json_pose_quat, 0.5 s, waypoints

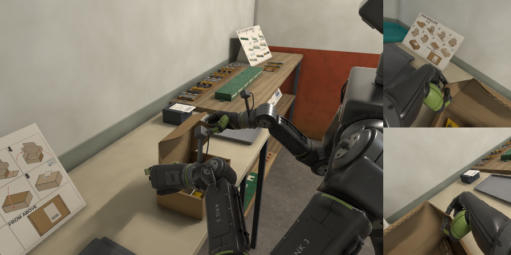R 512 -113 170, 65 60 -47, 68 -73 1, 0, tips 19 35 107, 19 51 106, 7 45 63, -10 42 57, -21 41 52. L 516 158 170, 61 -63 -48, -72 -69 0, 0, tips 17 -38 105, 19 -52 107, 6 -45 63, -10 -42 56, -22 -42 51. Base. Camera 113 716 638, 42 -79 -44, -88 -47 -2
{"right": {"position": [0.512, -0.113, 0.170], "rotation": [0.183, -0.796, -0.317, -0.482], "gripper": 0.000, "thumb": [0.019, 0.035, 0.107], "index": [0.019, 0.051, 0.106], "middle": [0.007, 0.045, 0.063], "ring": [-0.010, 0.042, 0.057], "little": [-0.021, 0.041, 0.052]}, "left": {"position": [0.516, 0.158, 0.170], "rotation": [0.200, 0.790, -0.338, 0.470], "gripper": 0.000, "thumb": [0.017, -0.038, 0.105], "index": [0.019, -0.052, 0.107], "middle": [0.006, -0.045, 0.063], "ring": [-0.010, -0.042, 0.056], "little": [-0.022, -0.042, 0.051]}, "base": [0.000, 0.000, 0.000]}

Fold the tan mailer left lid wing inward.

{"right": {"position": [0.489, -0.075, 0.156], "rotation": [0.149, -0.819, -0.257, -0.490], "thumb": [0.019, 0.051, 0.097], "index": [0.023, 0.038, 0.099], "middle": [0.006, 0.044, 0.063], "ring": [-0.010, 0.043, 0.055], "little": [-0.021, 0.041, 0.051]}, "left": {"position": [0.485, 0.105, 0.158], "rotation": [0.139, 0.827, -0.235, 0.491], "thumb": [0.019, -0.050, 0.099], "index": [0.022, -0.040, 0.100], "middle": [0.006, -0.044, 0.063], "ring": [-0.010, -0.043, 0.056], "little": [-0.021, -0.042, 0.051]}}
